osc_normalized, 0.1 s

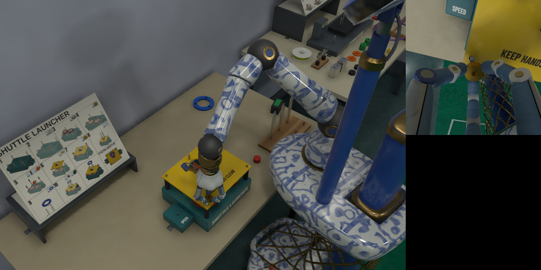R 202 417 930, 1 0 -100, -6 -100 0, 22, tips 0 -19 146, 19 10 147, -15 9 146. Base. Camera -418 936 2022, 56 -44 -70, -62 -78 0

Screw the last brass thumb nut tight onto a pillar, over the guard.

[0.003, 0.009, -0.009, 0.000, -0.009, 0.000, 0.89, 0.000, 0.000, 0.000, 0.000, 0.000, 0.000, 0.000, 0.000, 0.000, 0.000, 0.000, 0.000]
